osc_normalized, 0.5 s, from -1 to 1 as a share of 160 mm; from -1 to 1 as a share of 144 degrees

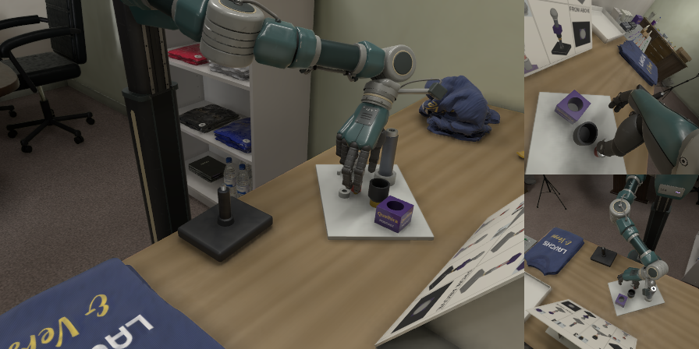R 603 -47 86, -1 1 -100, 0 -100 -1, 68, tips 15 5 125, 24 88 125, 6 88 125, -10 40 66, -21 39 60. Camera 884 -742 519, -53 68 -51, 80 60 -1

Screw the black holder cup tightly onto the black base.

[0.033, 0.030, 0.002, 0.001, -0.001, 0.144, -0.43, 0.000, 0.000, 0.000, 0.000, 0.000, 0.000, 0.000, 0.000, 0.000, 0.000, 0.000, 0.000, 0.000, 0.000, 0.000]
